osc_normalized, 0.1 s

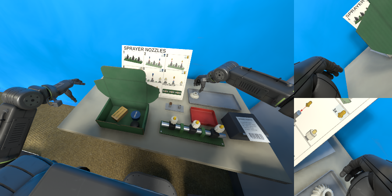R 659 -190 77, 0 0 -100, 95 31 0, 48, tips 13 9 104, 18 70 106, 3 70 105, -11 70 102, -22 69 93. L 418 453 128, 42 0 -91, -91 0 -42, 81, tips 13 10 103, 18 -89 104, 3 -90 105, -11 -90 102, -24 -88 86. Base. Camera 130 19 486, 66 15 -73, 22 -98 0

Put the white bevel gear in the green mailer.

[-0.001, -0.002, -0.052, 0.000, 0.000, 0.000, -0.19, 0.000, 0.000, 0.000, 0.000, 0.000, 0.000, 0.000, 0.000, 0.000, 0.000, 0.000, 0.000, 0.000, 0.000, 0.000, 0.000, 0.000, 0.000, 0.000, 0.000, 0.000, -1.00, 0.000, 0.000, 0.000, 0.000, 0.000, 0.000, 0.000, 0.000, 0.000, 0.000, 0.000, 0.000, 0.000, 0.000, 0.000, 0.000, 0.000, 0.000]
